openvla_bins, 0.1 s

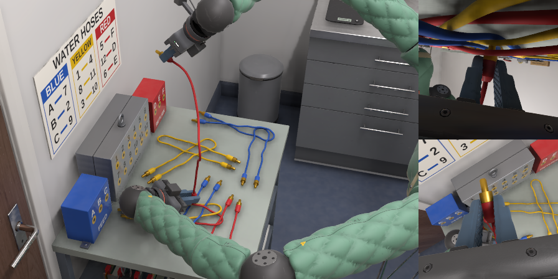R -106 -214 1472, -57 35 74, 56 -49 67, 15. L -47 167 1693, 72 0 69, -55 -61 57, 15. Base. Camera 1238, 1 -78 -63

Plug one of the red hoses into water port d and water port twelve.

133 128 151 124 125 126 0 127 122 122 126 126 136 0 128 128 128
